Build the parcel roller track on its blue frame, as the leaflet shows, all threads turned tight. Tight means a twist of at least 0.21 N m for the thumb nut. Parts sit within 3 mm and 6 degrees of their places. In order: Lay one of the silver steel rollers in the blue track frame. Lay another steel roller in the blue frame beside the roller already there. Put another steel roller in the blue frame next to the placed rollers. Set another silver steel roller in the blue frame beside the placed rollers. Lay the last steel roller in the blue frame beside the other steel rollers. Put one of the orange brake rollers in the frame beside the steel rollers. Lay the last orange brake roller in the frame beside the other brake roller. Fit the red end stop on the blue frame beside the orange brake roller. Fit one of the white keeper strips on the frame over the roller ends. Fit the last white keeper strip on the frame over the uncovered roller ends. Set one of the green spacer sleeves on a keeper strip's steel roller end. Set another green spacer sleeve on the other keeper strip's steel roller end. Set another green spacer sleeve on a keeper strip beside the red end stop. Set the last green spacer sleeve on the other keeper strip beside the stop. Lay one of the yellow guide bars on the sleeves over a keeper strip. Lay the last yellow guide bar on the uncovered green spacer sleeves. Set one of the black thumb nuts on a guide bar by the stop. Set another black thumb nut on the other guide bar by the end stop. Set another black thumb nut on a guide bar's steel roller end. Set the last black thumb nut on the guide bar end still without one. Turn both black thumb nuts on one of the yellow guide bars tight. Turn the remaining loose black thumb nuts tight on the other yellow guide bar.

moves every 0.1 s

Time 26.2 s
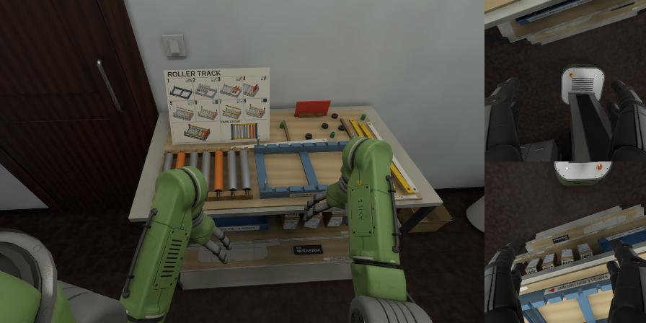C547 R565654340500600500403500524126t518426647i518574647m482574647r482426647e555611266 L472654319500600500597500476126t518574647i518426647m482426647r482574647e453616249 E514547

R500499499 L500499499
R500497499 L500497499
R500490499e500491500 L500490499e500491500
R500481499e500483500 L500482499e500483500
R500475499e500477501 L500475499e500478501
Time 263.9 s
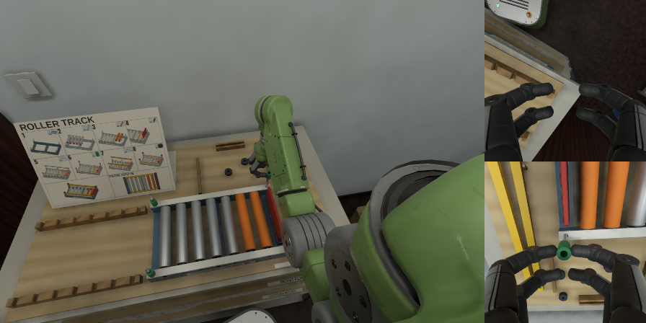C552 R521662368502600498401502485015t518483631i518514631m482511630r482487630e534620296 L349655258500600500422500437032t519524631i518477631m482476631r482524630e417619235 E474552

R501506500500500499500
R501506499
R501505499
R501505499
R501505499
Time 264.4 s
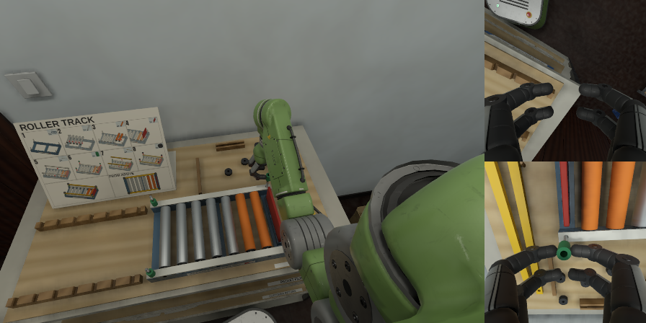C552 R521665368503600498401503485015t518483631i518514631m482511630r482487630e534621296 L349655258500600500422500437032t519524631i518477631m482476631r482524630e417619235 E474552

R501506499
R501506499
R501505499
R501505499
R501505499
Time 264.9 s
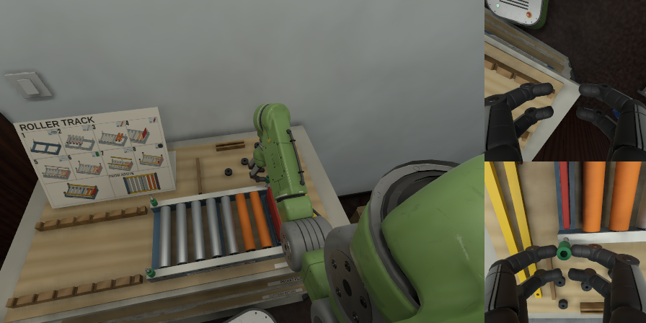C552 R521668368503600498401503485015t518483631i518514631m482511630r482487630e534623295 L349655258500600500422500437032t519524631i518477631m482476631r482524630e417619235 E474552

hold
hold
R501501500
R501508500
R500515499500500501500
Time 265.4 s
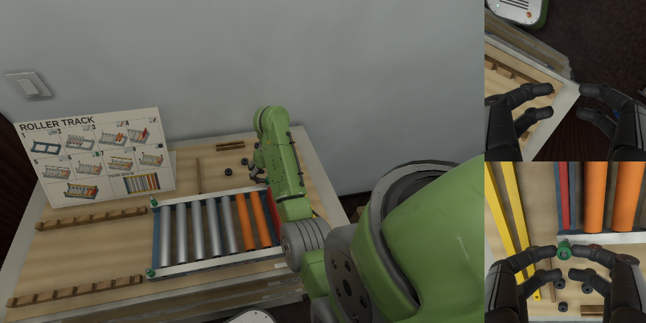C552 R521670368503600498401503485015t518483631i518514631m482511630r482487630e534625295 L349655258500600500422500437032t519524631i518477631m482476631r482524630e417619235 E474552

R501517499
R501515499
R501508499
hold
R501499500500500500500
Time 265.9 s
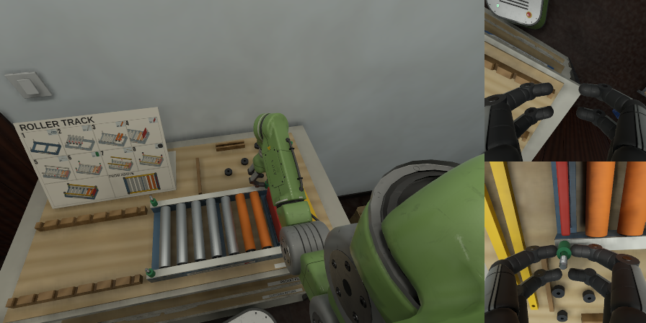C552 R521676368502600498401502485015t518483631i518514631m482511630r482487630e534628295 L349655258500600500422500437032t519524631i518477631m482476631r482524630e417619235 E474552

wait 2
R501500499i500499500
Rt500501500
Rt500499500i500501500
Rt500498500m500502500r500498500
Rt500497500i500502500m500503500r500497500
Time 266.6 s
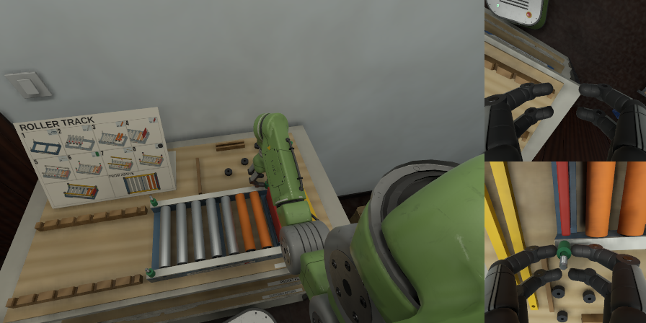C552 R521676368502600498401502485017t518482631i518515631m482511630r482487630e534628295 L349655258500600500422500437032t519524631i518477631m482476631r482524630e417619235 E474552

Rt500497500i500503500m500504500r500496500
Rt500495500i500506500m500508500r500493500
Rt500495500i500508500m500510501r500491501
hold
hold
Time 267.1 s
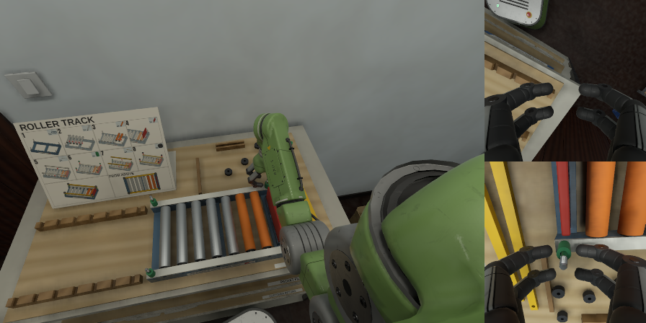C552 R521676368502600498401502485029t518476631i518522631m482520630r482479631e534628295 L349655258500600500422500437032t519524631i518477631m482476631r482524630e417619235 E474552

Rr500498500
Rm500501500
R501497499t500501499
R501484499
R502471501500498500500
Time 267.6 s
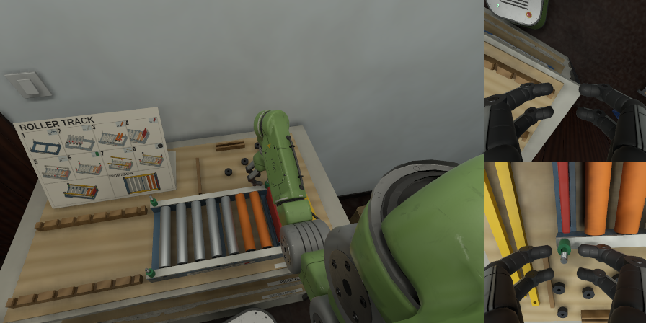C552 R521672368502600498401502485032t518476630i518524631m482524631r482476631e534626295 L349655258500600500422500437032t519524631i518477631m482476631r482524630e417619235 E474552

R507468510499488500500
R513474521497477499500
R520490534496465498500
R525505542495456498500
R528513545495451497500
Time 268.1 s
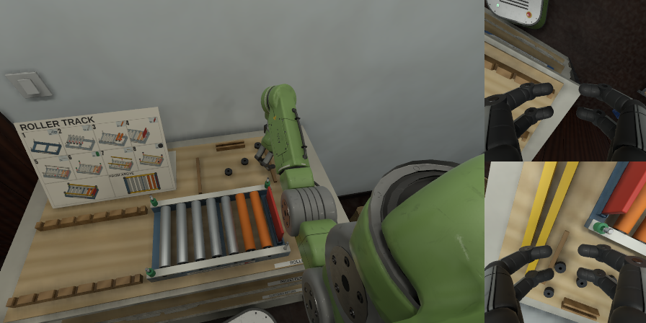C552 R530666383507600493425501434032t518476630i518524631m482524631r482476631e534615309 L349655258500600500422500437032t519524631i518477631m482476631r482524630e417619235 E474552

R528514545497450496500
R528514544498451496500
R527513544499451495500
R527513544500450495500
R527514543501451495500
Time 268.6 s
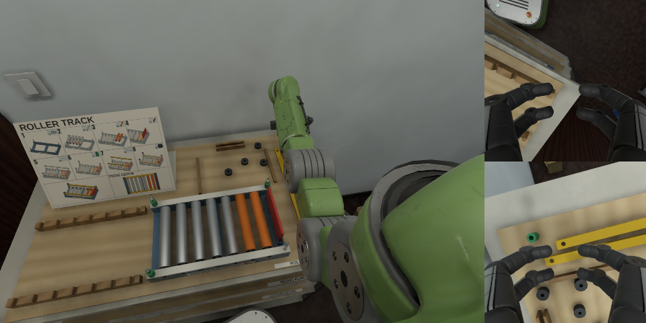C552 R545673407519598500505499400032t518476630i518524631m482524631r482476631e536606329 L349655258500600500422500437032t519524631i518477631m482476631r482524630e417619234 E474552

R526513541503453495500
R523512538504457496500
R519510529503467497500
R513506520503477497500
R506503510503488498500
